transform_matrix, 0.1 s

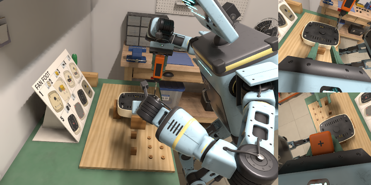R 373 -45 1063, 12 52 -84, 97 -23 0, 42. L 448 145 972, -6 -86 -51, -100 7 0, 40. Base. Camera 572 849 1450, -11 -86 -50, -99 8 9
right matrix: 0.194 0.974 0.118 0.373 0.822 -0.227 0.522 -0.045 0.535 -0.004 -0.845 1.063; gripper: 0.042
left matrix: -0.031 -0.998 -0.059 0.448 -0.514 0.066 -0.855 0.145 0.857 0.004 -0.515 0.972; gripper: 0.040
base: 0.000 0.000 0.000

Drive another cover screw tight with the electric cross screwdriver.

right matrix: 0.218 0.965 0.144 0.373 0.810 -0.261 0.525 -0.036 0.544 0.002 -0.839 1.085; gripper: 0.032
